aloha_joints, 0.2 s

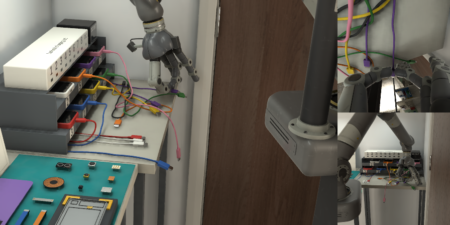R joints -46 39 -2 92 -28 76 67, 461 345 881, -9 -26 -96, 77 -63 10, 4, tips 0 -16 158, 30 99 175, 0 12 160, -30 100 175. Torso joints 708. Base. Camera -944 607 1415, 90 -17 -39, -17 -99 4
[-0.797, 0.672, -0.029, 1.606, -0.493, 1.318, 1.166, 0.03, 0.000, -0.016, 0.158, 0.030, 0.099, 0.175, 0.000, 0.012, 0.160, -0.030, 0.100, 0.175, 0.708, 0.000, 0.000, 0.000]

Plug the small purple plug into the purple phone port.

[-0.805, 0.666, -0.031, 1.615, -0.507, 1.326, 1.159, 0.00, 0.000, -0.001, 0.149, 0.030, 0.099, 0.175, 0.000, -0.009, 0.146, -0.030, 0.099, 0.175, 0.708, 0.000, 0.000, 0.000]
